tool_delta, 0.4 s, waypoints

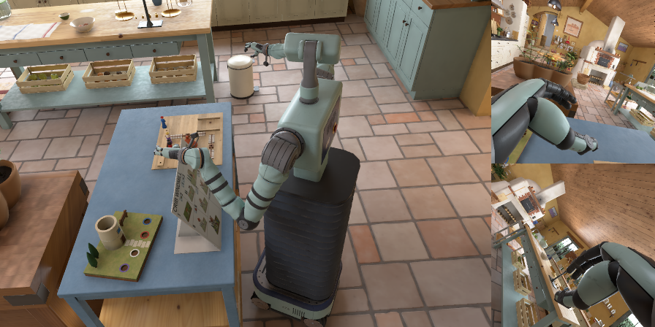R -42 983 1940, -49 69 53, -67 -69 28, 30, tips 13 18 105, 17 61 105, 4 60 106. L -375 962 1140, -34 38 86, 94 13 31, 58, tips 13 -4 105, 18 -75 106, 4 -74 105. Base. Camera 2134, -4 68 73, 100 6 0

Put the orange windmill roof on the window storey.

R501500500500500500500t500500500i500499500 L500500501500500500501t500500500i500500500m500500500 B508488395
